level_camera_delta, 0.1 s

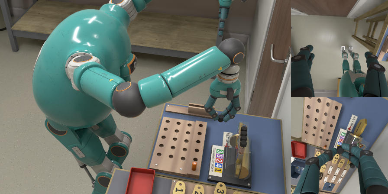R 234 797 848, 1 100 0, 98 -1 18, 10, tips 0 -14 145, 12 13 147, -12 13 147. L 315 771 1367, 0 100 0, -22 0 -98, 126, tips 0 75 145, 12 -74 147, -12 -74 147. Base. Camera 974, 0 65 76, 100 0 0

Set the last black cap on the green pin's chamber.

R551499500500500499490t500506497i500496498m500495498 L500500500500500500500
